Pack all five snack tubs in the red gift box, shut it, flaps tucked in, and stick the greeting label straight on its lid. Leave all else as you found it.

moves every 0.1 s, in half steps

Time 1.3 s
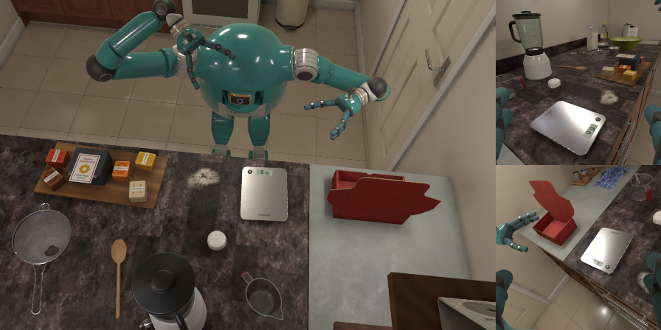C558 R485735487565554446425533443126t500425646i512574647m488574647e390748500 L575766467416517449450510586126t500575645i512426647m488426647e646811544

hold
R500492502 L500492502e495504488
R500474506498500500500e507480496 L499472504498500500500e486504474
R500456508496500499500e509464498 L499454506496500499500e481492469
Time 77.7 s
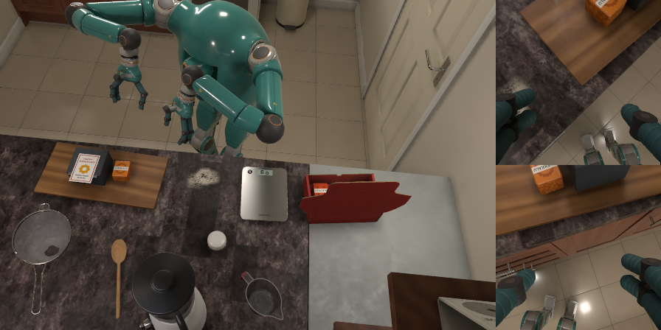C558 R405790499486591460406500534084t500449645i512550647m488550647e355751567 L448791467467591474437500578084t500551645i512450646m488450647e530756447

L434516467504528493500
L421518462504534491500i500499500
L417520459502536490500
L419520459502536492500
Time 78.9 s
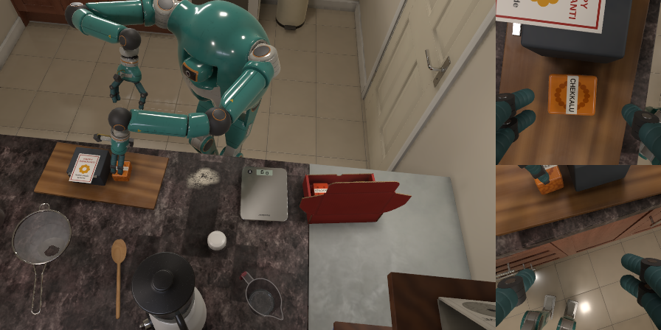C558 R404791499485591461406500534084t500449645i512550647m488550647e355751567 L402802445476597501502499600085t500552645i512449646m488449647e488761457

hold
hold
L501526496t500495500i500505500m500504500
L500550494t500497500i500503500m500502500
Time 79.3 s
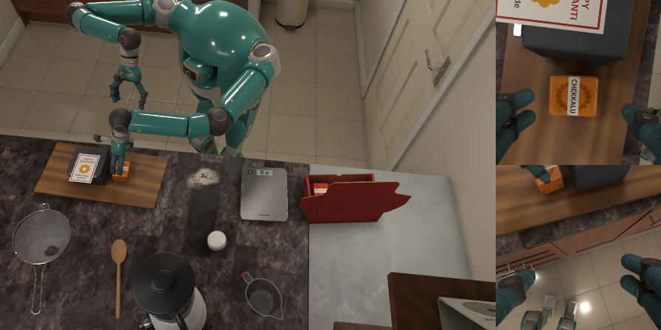C558 R405790499486591460406500534084t500449645i512550647m488550647e355751567 L402804444476597500501500600084t500551645i512450646m488450647e488762457

L500560494t500493500i500505500m500505500e505526497
L499556496t500501500i500501500m500501500
L496552499t500497500i500504500m500504500
L496546501t500501500i500501500m500501500
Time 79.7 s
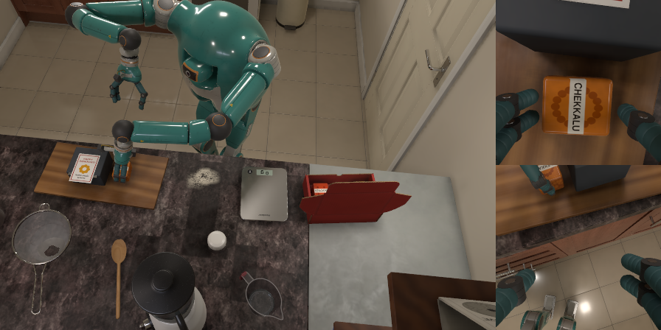C558 R405790499486591460406500534084t500449645i512550647m488550647e355751567 L402817443476597500501500600077t500548646i512454646m488453647e489768457

L498526501t500498500i500503500m500503500
L498510501t500501500i500499500m500499500
Lt500500499m500499500
L500500500t500497500i500504500m500504500
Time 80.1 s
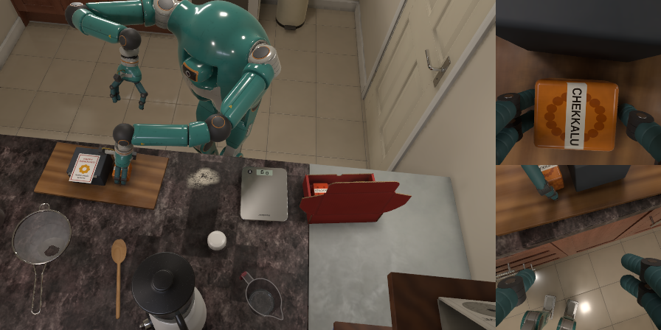C558 R405790499486591460406500534084t500449645i512550647m488550647e355751567 L401820443476597500501500600075t500547645i512455646m488454647e488770457

Lt500495500i500505500m500505500
Lt500495500i500505500m500505500
Lt500495500i500505500m500505500
Lt500495500i500505500m500505500
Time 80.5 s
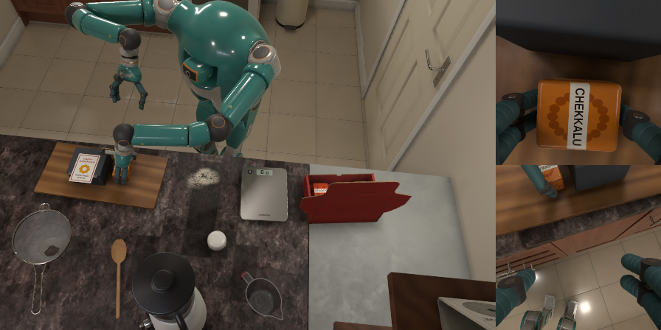C558 R405791499486591460406500534084t500449645i512550647m488550647e355751567 L401820443476597500501500600066t500542645i512460647m488458646e488770457

Lt500495500i500505500m500505500
Lt500501500i500499500m500505500
Lt500496500i500503500m500503500
Lt500491499i500506499m500505499
Lt500487498i500509499m500508499
Li500509499
Lt500488498i500510499m500509499
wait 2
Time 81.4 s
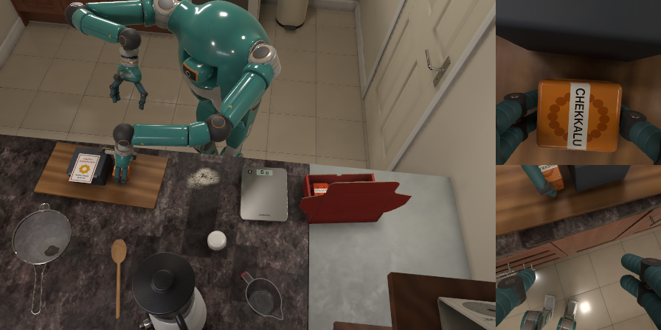C558 R405790499486591460406500534084t500449645i512550647m488550647e355751567 L401820443476597500501500600061t500539645i512461646m488461646e488770457

L502474500
L504446501
L510424502500496502500
L523420508500492502500
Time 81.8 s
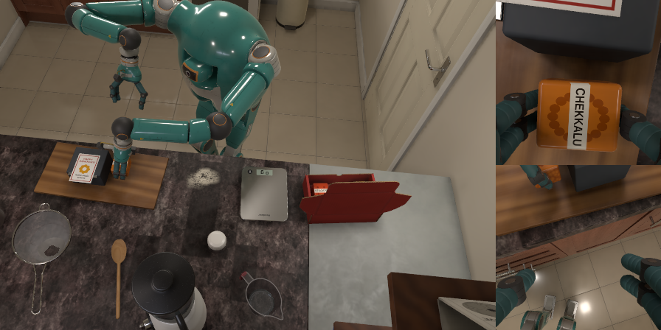C558 R405790499486591460406500534084t500449645i512550647m488550647e355751567 L403810443475597500500500600061t500539645i512461646m488461646e490765456

L543432519499484504500e549466475
L563452530499474506500
L573470537496468507500
L575480539496468507500
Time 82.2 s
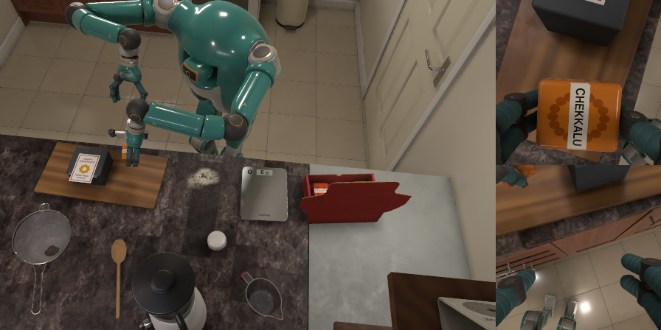C558 R405791499486591460406500534084t500449645i512550647m488550647e355751567 L415798449472596493483502598061t500539645i512461646m488461646e504761450

L572484541498468508500
L573484539498466508500
L573484539498466508500
L573482539498468508500
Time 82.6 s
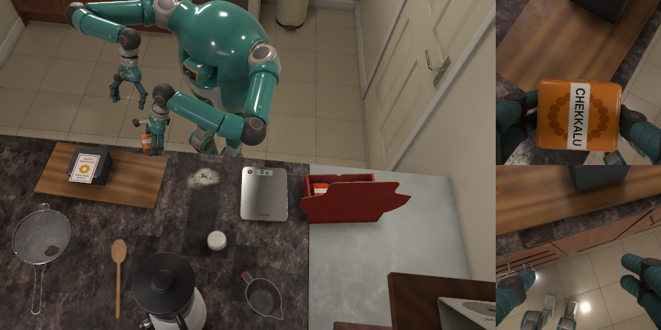C558 R405790499486591460406500534084t500449645i512550647m488550647e355751567 L431795458468593483458502591061t500539645i512461646m488461646e518760447

L573482539498468508500
L569482538498468508500e546480499
L558486533499474506500e537478501
L545488526499480504500
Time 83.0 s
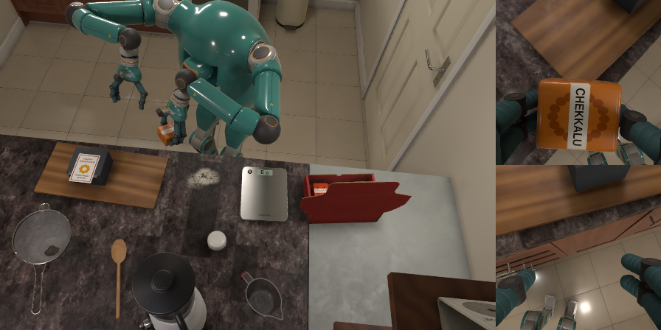C558 R405790499486591460406500534084t500449645i512550647m488550647e355751568 L446791466467591474439501579061t500539645i512461646m488461646e529756447

L525494515500488502500
hold
L500500500
hold
hold
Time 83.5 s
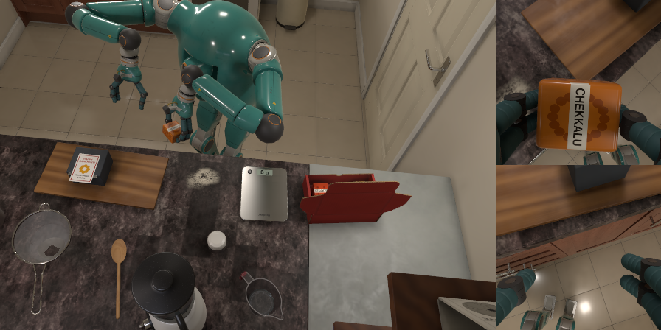C558 R405791499486591461406500534084t500449645i512550647m488550647e355751567 L449790468468591472435500576061t500539645i512461646m488461646e530755447

B500503504
B499507511
B499511519
B499515526
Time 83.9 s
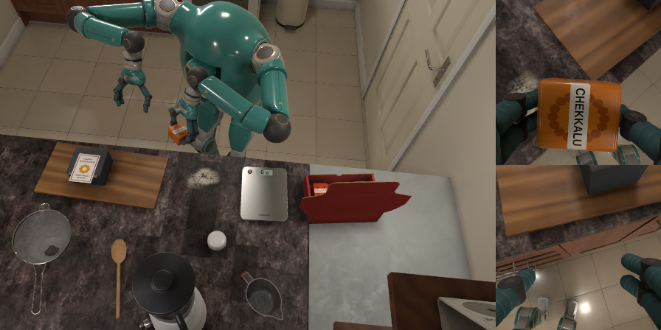C558 R410790494487591460405500530084t500449645i512550647m488550647e357751562 L456790465469591471432500573061t500539645i512461646m488461646e536755447

B498519533
B497523540
B497527545
B497530550
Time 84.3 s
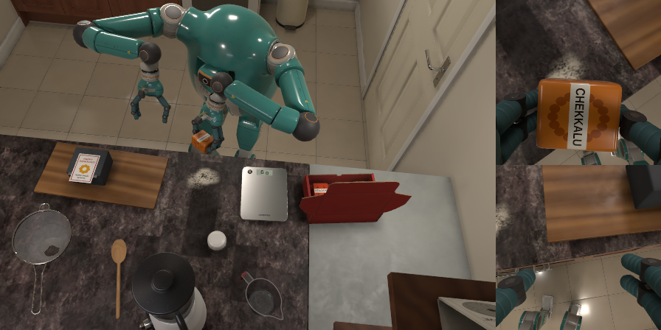C558 R430791481493591459402500517084t500449645i512550647m488550647e368751543 L480790457473591467423500564061t500539645i512461646m488461646e559755449

L502500499 B496532554
B495533558
B495535561
B495536562
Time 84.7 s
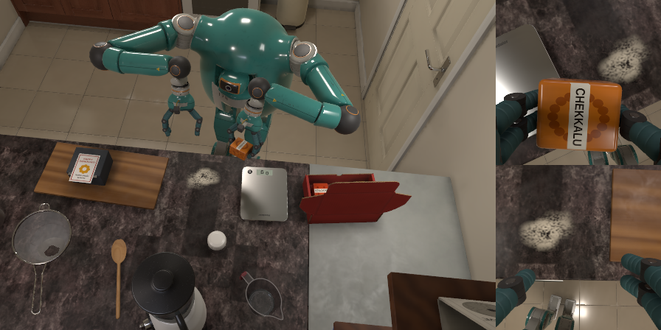C558 R461790466500591458400500499084t500449645i512550647m488550647e388751516 L514790451479591463413500549061t500539645i512461646m488461646e593755458

B495537564
B495537563
B496536562
B496535560
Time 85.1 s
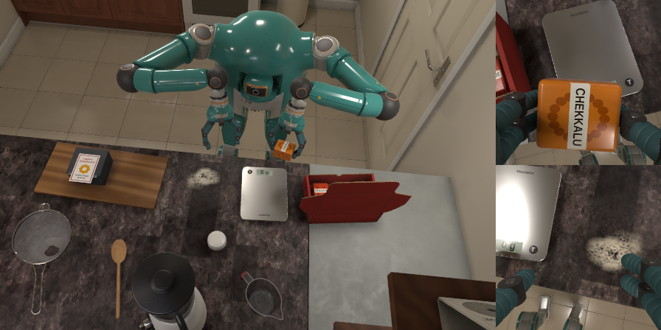C558 R497790456508591459402500480084t500449645i512550647m488550647e415751491 L551790452487591460405500531061t500539645i512461646m488461646e627755474

B496533557
B496531553
B496528548
B497524542
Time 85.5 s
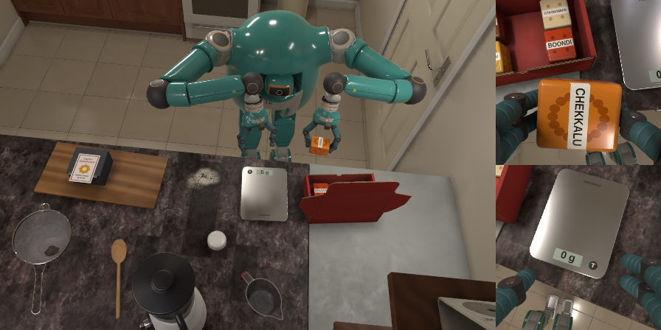C558 R527790454514591461406499465084t500449645i512550647m488550647e442751475 L581790458493591458401500516061t500539645i512461646m488461646e654755493

B498521536
B498517530
B499513523
B499509516
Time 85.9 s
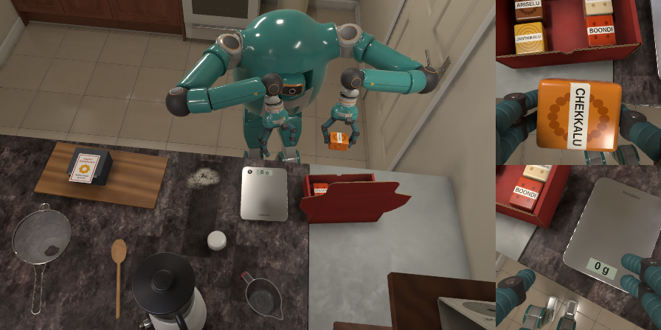C558 R543790454518591462410499457084t500449645i512550647m488550647e458751467 L596790464497591458400500507061t500539645i512461646m488461646e667755505

B500504507
hold
hold
hold
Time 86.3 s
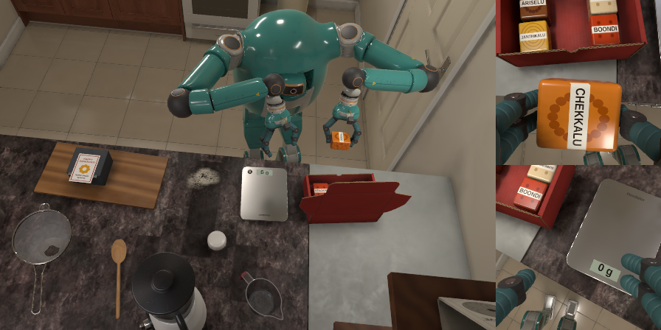C558 R543791454518591462410500456084t500449645i512550647m488550647e460751466 L597790464497591458400500507061t500539645i512461646m488461646e669755507

hold
R498500501t500502501i500499500m500499500 L502500499500502500500
R477498501500496500500t500510501i500491500m500491500 L500502490500510498500
R461496501500492500500t500512500i500488500m500488500 L501506480502520499500
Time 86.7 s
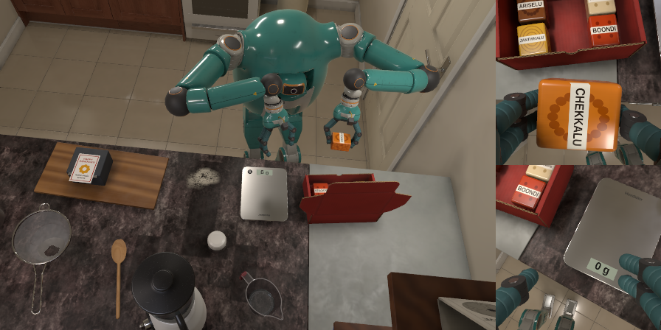C558 R540790454519591462411500455074t500454646i512545647m488545647e458751468 L597791462496591458401501512061t500539645i512461646m488461646e669755507

R471496501i500488500m500488500 L501508469505528497500
R491498502t500506500i500488500m500488500 L503508464503534497500
Rt500507500i500488500m500488500 L505510462503536497500
Rt500511500i500488500m500488500 L505510462505536497500
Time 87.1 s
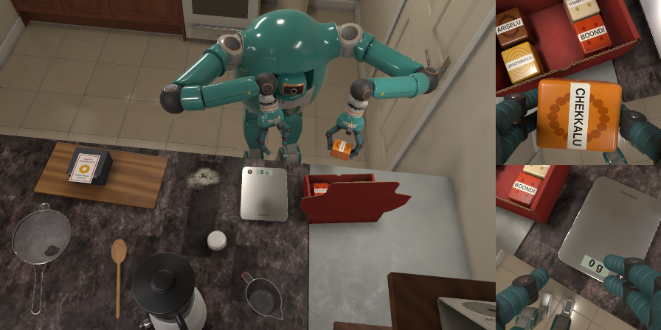C558 R538790454519591463412500453050t500464646i512531647m488531647e453751470 L598793454488592463407503537061t500539645i512461646m488461646e670758507

Rt500512500i500495500m500495500 L503510462503536497500
Rt500505500i500495500m500495500 L503510462503536497500
Rt500505500 L504510460503536497500
Rt500503499i500496499m500496499 L503510462505536497500
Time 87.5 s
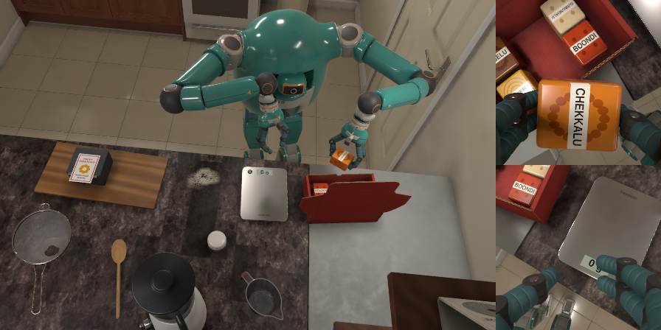C558 R538790454519591463412500453035t500473646i512525647m488525647e453751470 L599795446481594470421503561061t500539645i512461646m488461646e668761506

Rt500503500i500499500m500499500 L503510462503538497500
L503510462503538497500
L503510462503536495500
L501510461503536495500
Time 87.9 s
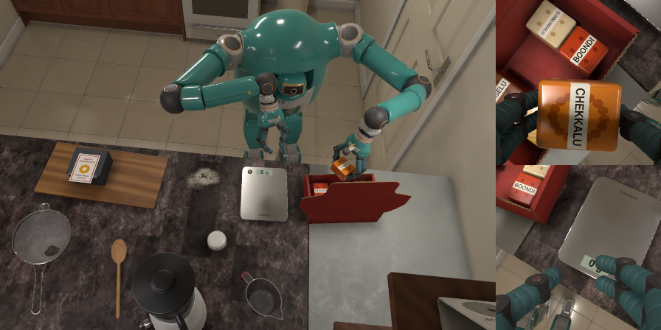C558 R538790454519591463412500453032t500475646i512524647m488524647e454751470 L599797437477595479441504581061t500539645i512461646m488461646e664762501

L501510461503536497500
L504510460503536497500
L504508460503536497500
L503508462503536497500
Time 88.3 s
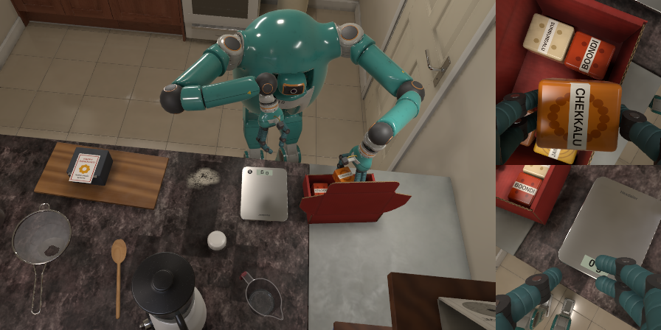C558 R538790454519591463412500453032t500475646i512524647m488524647e454751470 L600799429475596488465502594061t500539645i512461646m488461646e657763496

L501510463503536497500
L501510463503536495500
L502508467503532497500
L502504474503524497500
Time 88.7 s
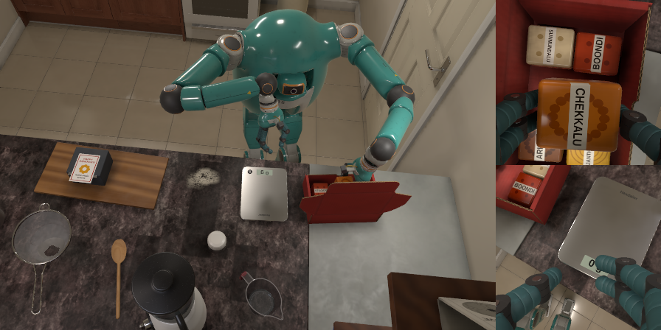C558 R538790454519591463412500453032t500475646i512524647m488524647e454751470 L600802421475597497490500599061t500539645i512461646m488461646e646762490

L501504486500512498500
L501500496498504500500
hold
hold
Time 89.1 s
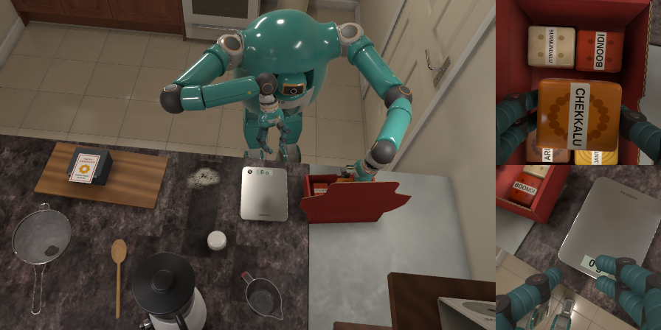C558 R538790454519591463412500453032t500475646i512524647m488524647e454751470 L601802420476597498493500600061t500539645i512461646m488461646e644762488

hold
hold
R498500500 L499500498
hold
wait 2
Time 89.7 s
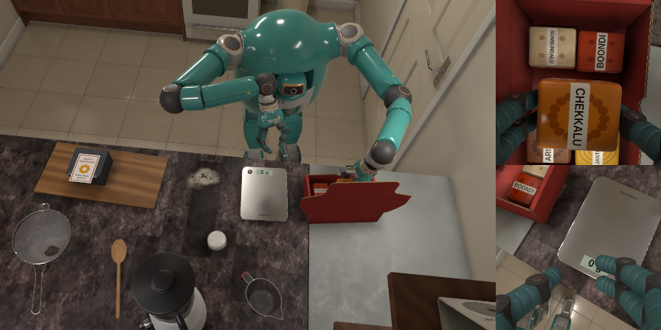C558 R538790454519591463412500453032t500475646i512524647m488524647e453751470 L600802420476597498493500600061t500539645i512461646m488461646e643762488

L500528500
L500558500500498500500
R500502498 L500576500
L500576500e505532505
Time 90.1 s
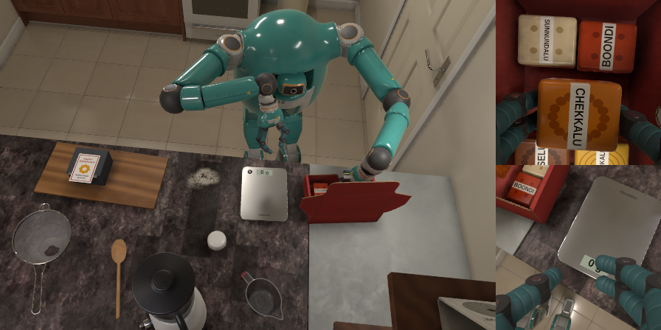C558 R538790454519591463412500453032t500475646i512524647m488524647e453751470 L600813420476597498492500600061t500539645i512461646m488461646e644768489

L502564500e503526503
L502544500t500491499i500508499m500507499
L500524500t500497500i500503500m500502500
Lt500501500i500499500m500499500
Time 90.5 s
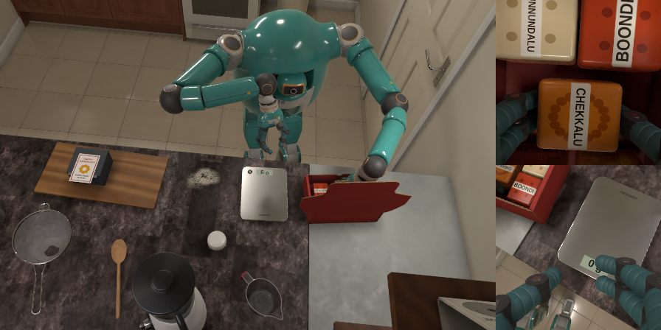C558 R538790454519591463412500453032t500475646i512524647m488524647e453751470 L601822420476597497492501600062t500540645i512461646m488461646e645772489

Lt500502500i500497500m500497500
Lt500503500i500496500m500496500
Lt500504500i500495500m500494501
Lt500505500m500492501
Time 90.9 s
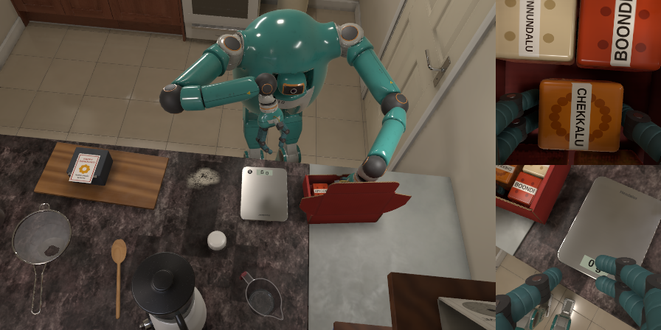C558 R538790454519591463412500453032t500475646i512524647m488524647e453751470 L601822420476597497492501600069t500544645i512457647m488460646e645772489

Lt500503500i500497500m500491501
Lm500491501
Lm500491500
Lm500491500
hold
